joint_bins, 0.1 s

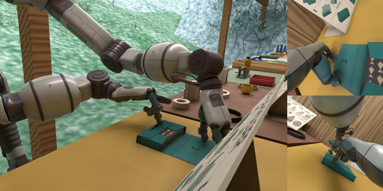R joints 41 -1 -66 90 -49 -65 73, 654 281 38, 64 8 -76, 76 8 65, 0, tips 76 104 111, 27 60 154, 9 54 93. L joints 57 29 -29 70 52 -67 -33, 843 281 7, 0 13 -99, -73 67 9, 30, tips 24 -23 135, 24 -94 136, 8 -54 93. Torso joints 523. Base. Camera 1030 -337 335, -55 78 -28, 81 59 5

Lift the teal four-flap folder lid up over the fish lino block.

128 128 128 128 128 128 128 0 128 128 128 127 128 128 128 128 128 128 128 128 129 128 128 128 61 128 128 128 128 128 128 128 128 128 128 128 128 128
